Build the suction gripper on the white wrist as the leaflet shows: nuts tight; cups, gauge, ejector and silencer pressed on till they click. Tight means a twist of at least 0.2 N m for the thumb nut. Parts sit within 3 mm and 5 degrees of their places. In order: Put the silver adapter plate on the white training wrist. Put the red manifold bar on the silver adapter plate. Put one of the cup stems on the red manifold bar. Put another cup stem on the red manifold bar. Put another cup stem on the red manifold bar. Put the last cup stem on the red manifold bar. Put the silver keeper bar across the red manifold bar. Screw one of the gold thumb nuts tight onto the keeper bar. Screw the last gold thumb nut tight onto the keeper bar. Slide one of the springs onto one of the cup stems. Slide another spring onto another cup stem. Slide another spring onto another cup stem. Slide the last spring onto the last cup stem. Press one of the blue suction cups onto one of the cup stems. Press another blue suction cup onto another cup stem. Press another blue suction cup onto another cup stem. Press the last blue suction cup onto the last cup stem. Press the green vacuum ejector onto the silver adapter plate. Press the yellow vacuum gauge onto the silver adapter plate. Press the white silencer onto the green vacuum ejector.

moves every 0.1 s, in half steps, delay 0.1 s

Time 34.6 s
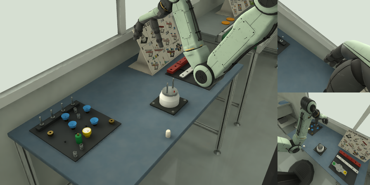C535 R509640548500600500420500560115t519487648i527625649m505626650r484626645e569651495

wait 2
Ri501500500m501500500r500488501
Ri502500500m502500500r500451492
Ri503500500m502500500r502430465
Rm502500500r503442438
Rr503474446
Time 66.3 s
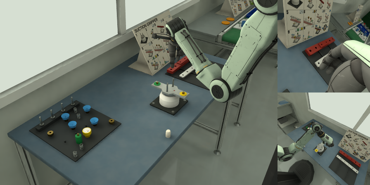C535 R545679577501600498523501597058t520517649i531595650m508594650r487549580e585659483

R532500590503464500500t500501500i500499500m500500499r500499500
R530508591503464503500i500501500m500501500r500500501
R530518591503462503500
R530524591504462502500
R529530590503462500500
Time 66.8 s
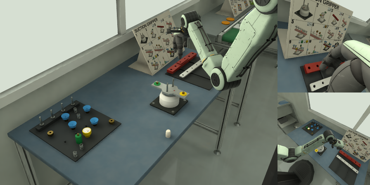C535 R554682602501600499486501599056t520519649i531594650m508594650r487548580e588655497

R529538590501464501500
R529542590503464503500
R526542581503466503500
R524538569503472503500
R518532553503478503500
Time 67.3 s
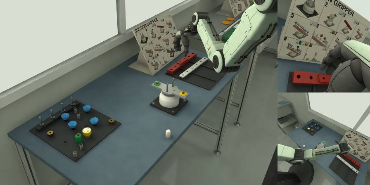C535 R561692625501600499455501589056t520518649i531594650m508594650r487549580e592645516

R512524538501484501500
R506512519
R501504504503498500500
hold
hold
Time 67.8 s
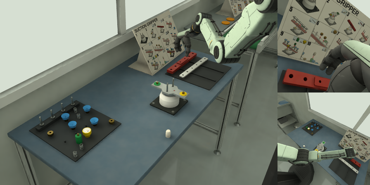C535 R563696630500600500448500585056t520518649i531594650m508594650r487549580e593642522

hold
hold
R499502501
hold
hold
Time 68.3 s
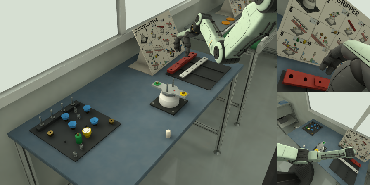C535 R563696631500600500448500585056t520518649i531594650m508594650r487549580e593642522

hold
B504500497
B515500489
B528499479
B539499470
B544499468
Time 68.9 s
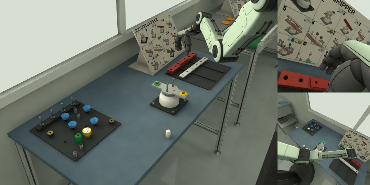C535 R565695638500600501452499588056t520518649i531594650m508594650r487549580e589642530

R498504504 B541499469
B532499475
B519500485
R503494492
hold
